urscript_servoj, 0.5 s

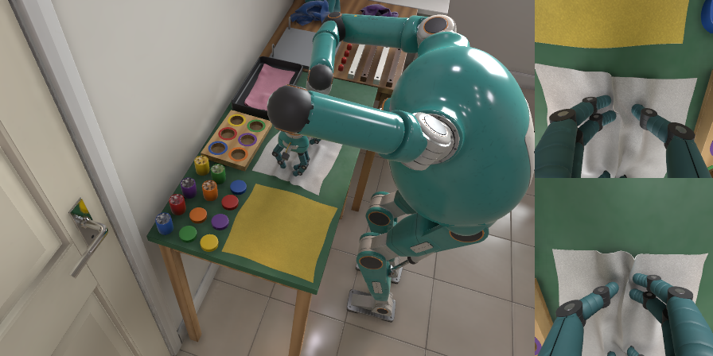R joints 98 38 -70 118 76 -94 -76, 380 -5 19, 5 1 -100, -100 6 -5, 16, tips 0 -16 145, 12 20 147, -12 15 146. L joints 138 59 -124 128 -91 50 86, 402 140 19, 5 1 -100, 100 -8 5, 24, tips 0 19 146, 12 -25 147, -12 -18 147. Torso joints 387. Base. Camera 181 1010 1009, 21 -62 -76, -94 -33 1
servoj([1.7076, 0.6599, -1.2271, 2.0660, 1.3219, -1.6427, -1.3287]) # right
rq_move(223) # right
set_thumb([0.000, -0.016, 0.145]) # right
set_index([0.012, 0.020, 0.147]) # right
set_middle([-0.012, 0.015, 0.146]) # right
servoj([2.4025, 1.0269, -2.1613, 2.2314, -1.5813, 0.8766, 1.4994]) # left
rq_move(207) # left
set_thumb([0.000, 0.019, 0.146]) # left
set_index([0.012, -0.025, 0.147]) # left
set_middle([-0.012, -0.018, 0.147]) # left
set_torso([0.387])
set_base([0.000, 0.000, 0.0000])

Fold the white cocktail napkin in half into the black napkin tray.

servoj([1.6924, 0.6601, -1.2045, 1.9941, 1.4056, -1.6341, -1.4010]) # right
rq_move(228) # right
set_index([0.012, 0.015, 0.147]) # right
set_middle([-0.012, 0.015, 0.147]) # right
servoj([2.3645, 1.0283, -2.1347, 2.1495, -1.4264, 0.8953, 1.3369]) # left
rq_move(215) # left
set_index([0.012, -0.017, 0.147]) # left
set_base([0.000, 0.000, -0.0001])
